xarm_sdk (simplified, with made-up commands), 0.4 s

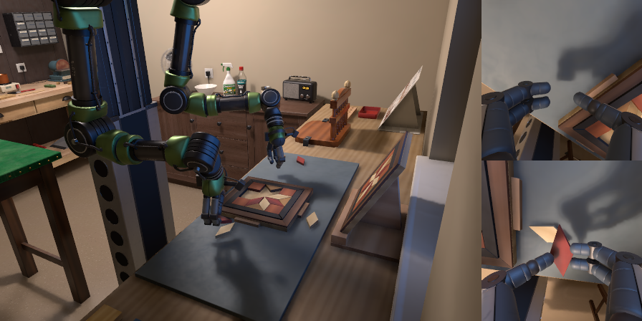R 331 -140 65, 0 -1 -100, 28 -96 1, 21, tips 0 -19 128, 12 20 131, -12 18 130. L 339 265 58, 0 -1 -100, 64 -77 1, 31, tips 0 25 130, 12 -23 131, -12 -23 131. Base. Camera 785 -806 581, -45 80 -39, 88 47 -5
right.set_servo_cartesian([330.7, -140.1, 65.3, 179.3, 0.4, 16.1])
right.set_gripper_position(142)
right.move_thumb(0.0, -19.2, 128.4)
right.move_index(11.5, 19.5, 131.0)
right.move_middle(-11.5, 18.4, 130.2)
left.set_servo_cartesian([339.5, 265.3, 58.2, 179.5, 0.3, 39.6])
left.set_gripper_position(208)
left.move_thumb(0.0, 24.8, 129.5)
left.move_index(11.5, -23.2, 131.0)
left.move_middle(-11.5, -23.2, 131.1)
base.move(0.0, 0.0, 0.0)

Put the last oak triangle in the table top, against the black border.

right.set_servo_cartesian([362.5, -13.0, 65.4, 179.9, 0.2, 41.8])
right.set_gripper_position(42)
right.move_thumb(0.0, -14.1, 125.7)
right.move_index(11.5, 14.0, 128.8)
right.move_middle(-11.5, 14.4, 128.3)
left.set_servo_cartesian([312.7, 353.3, 57.8, 179.7, -0.1, 66.6])
left.set_gripper_position(209)
left.move_thumb(0.0, 24.0, 129.7)
left.move_index(11.5, -22.5, 130.9)
left.move_middle(-11.5, -22.5, 131.1)
